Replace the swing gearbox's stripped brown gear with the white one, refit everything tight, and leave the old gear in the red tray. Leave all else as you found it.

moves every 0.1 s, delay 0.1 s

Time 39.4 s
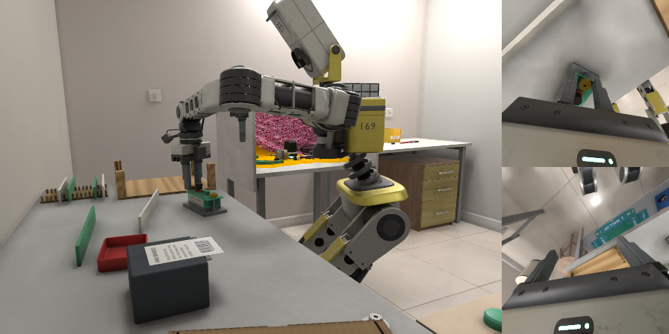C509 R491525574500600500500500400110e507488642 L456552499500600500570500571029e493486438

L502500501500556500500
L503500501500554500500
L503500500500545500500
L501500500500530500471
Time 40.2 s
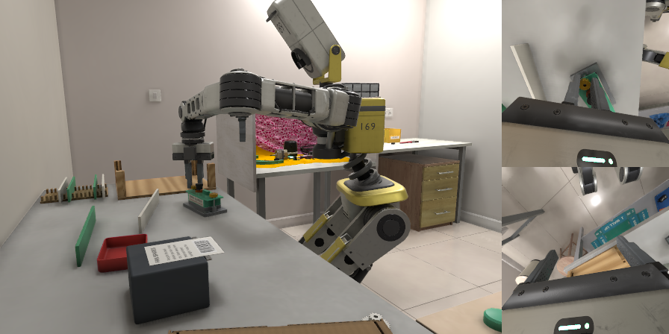C509 R491525574500600500500500400110e507488642 L457552499500600500600500498020e493487438

L497500499500444500500
L498500498500444500500e500496501
L498500498500444500500
L498501497500446500500
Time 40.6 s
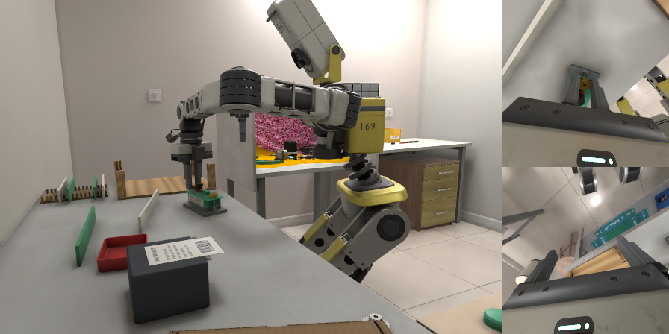C509 R491525574500600500500500400110e507488642 L456552499500600500568500573020e493486438

L499501497500455500500
L499501498500466500500
L499501499500481500500
hold
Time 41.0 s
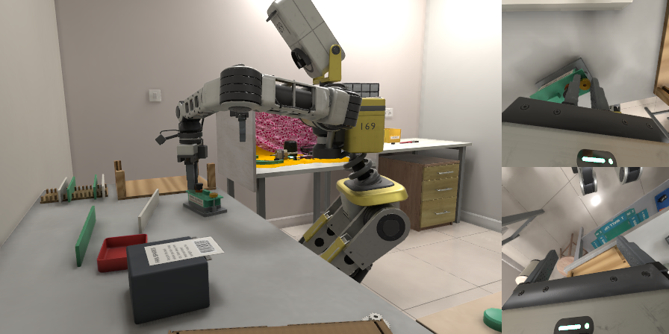C509 R491525574500600500500500400110e507488642 L455552498500600500508500600020e493485438

hold
L500500500500524500510e500497501
L500500501500547500509
L501500503500556500500
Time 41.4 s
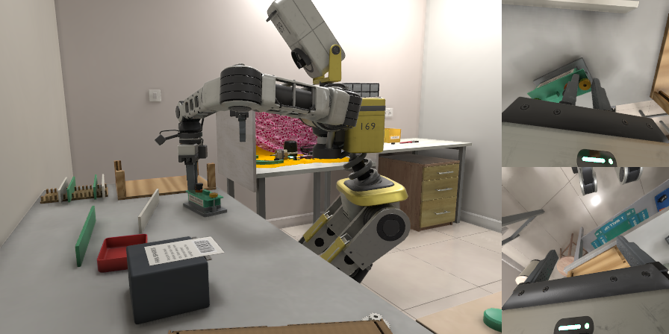C509 R491525574500600500500500400110e507488642 L455552498500600500515500599030e493485438

L502501503500556500500
L502500502500556500500
L502500501500556500500
L502500501500556500500e501501498
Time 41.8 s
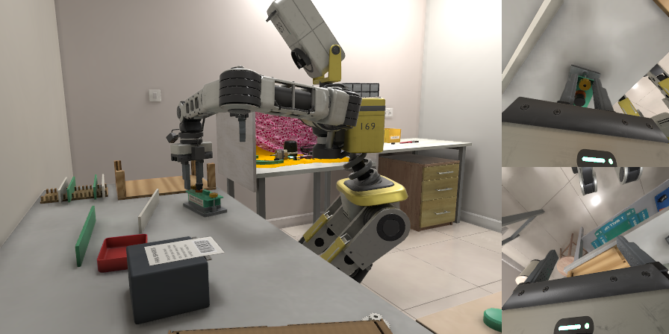C509 R491525574500600500500500400110e507488642 L456552499500600500584500555029e493487438

L503500500500554500500
L502500500500545500500
L501500500500529500471
L500500500500495500500
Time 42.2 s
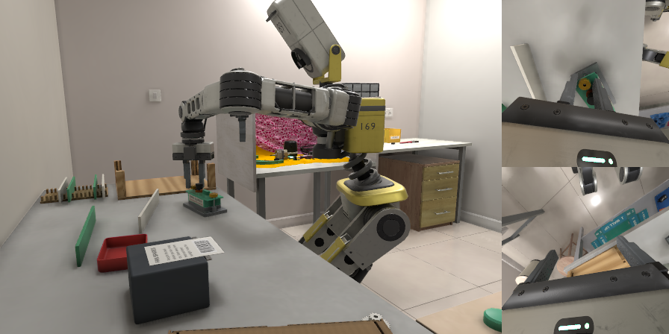C509 R491525574500600500500500400110e507488642 L457552499500600500598500481029e493488437

L498500500500462500500
L497500500500447500500e500495501
L497500499500444500500
L497500499500444500500
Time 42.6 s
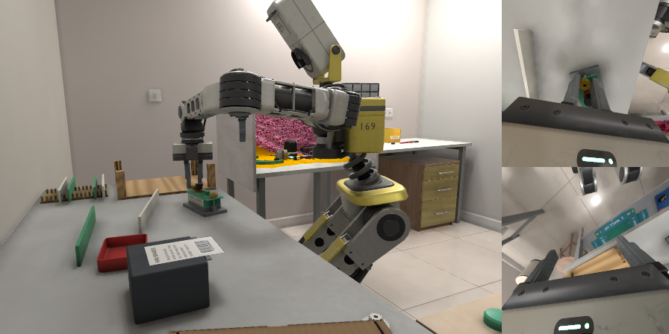C509 R491525574500600500500500400110e507488642 L456552499500600500598500519021e493487438

L498500498500444500500
L498500498500444500500e501495500
L498500497500446500500
L499500497500455500500
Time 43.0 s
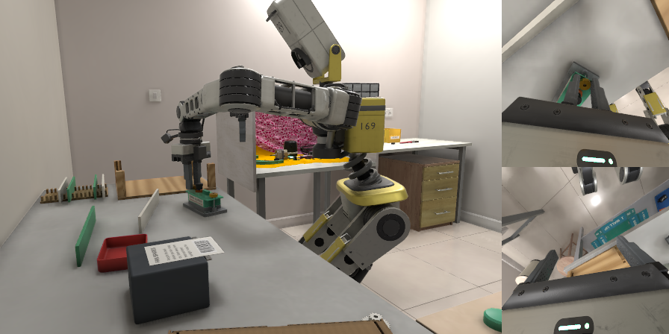C509 R491525574500600500500500400110e507488642 L456552499500600500551500586021e493486438

L499500498500470500510
L500500500500505500507
L500500502500538500500
L501500502500553500500e499501501
